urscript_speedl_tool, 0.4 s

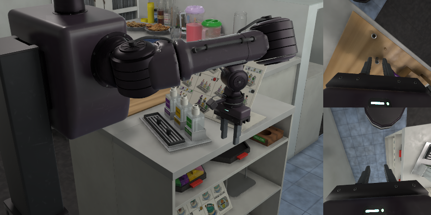R 213 624 1073, 0 100 0, -63 0 78, 40. L -293 747 1595, 0 100 0, -95 0 30, 31. Base. Camera 783, -1 43 90, 100 1 0

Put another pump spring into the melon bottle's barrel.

speedl(in_tool([0.000, 0.000, 0.000, 0.00, 0.00, 0.00]), a=5) # right
rq_move(161) # right
speedl(in_tool([-0.001, 0.002, -0.001, 0.00, 0.00, 0.00]), a=5) # left
rq_move(250) # left
set_base([0.000, 0.000, 0.000])
